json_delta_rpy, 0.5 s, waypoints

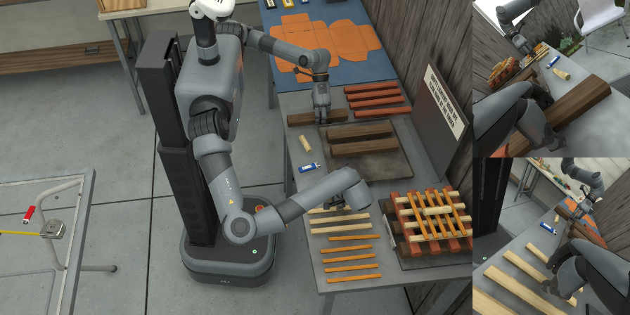R 472 -217 865, 0 0 -100, -21 98 0, 22, tips 17 27 124, 25 66 124, 6 66 125, -13 40 67. L 397 208 855, 0 0 -100, -22 97 0, 65, tips 16 -6 124, 27 -88 124, 6 -88 124, -13 -40 67. Base. Camera 350 -1026 2100, -15 61 -77, 99 14 -9

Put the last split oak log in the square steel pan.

{"right": {"thumb": {"thumb_x": 0.2, "thumb_y": -0.3, "thumb_z": 0.0}, "index": {"index_x": -0.2, "index_y": -0.2, "index_z": 0.7}, "middle": {"middle_x": 0.0, "middle_y": 0.2, "middle_z": 0.1}, "ring": {"ring_x": 0.0, "ring_y": 0.0, "ring_z": -0.7}}, "left": {"position": {"x": 0.5, "y": -1.5, "z": -8.2}, "rotation": {"roll": 0.0, "pitch": -0.1, "yaw": 0.0}, "grip": 0.39, "thumb": {"thumb_x": 0.0, "thumb_y": -14.1, "thumb_z": 0.0}, "index": {"index_x": -1.4, "index_y": 15.1, "index_z": 0.0}, "middle": {"middle_x": 0.0, "middle_y": 15.3, "middle_z": 0.1}, "ring": {"ring_x": -0.5, "ring_y": 0.0, "ring_z": 0.1}}}
